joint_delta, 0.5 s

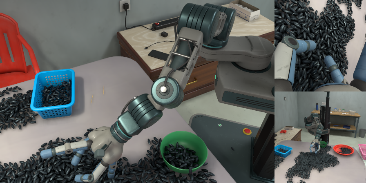R joints -15 -65 58 72 31 8 116, 499 628 799, 60 47 -65, 61 -79 0, 34, tips 0 -26 157, 124 0 138, 0 26 158, -123 0 139. Torso joints 493. Camera 207 971 1488, 23 -69 -68, -95 -32 0

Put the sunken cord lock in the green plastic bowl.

R520473487531505485512501i500500500m500500500r499500499
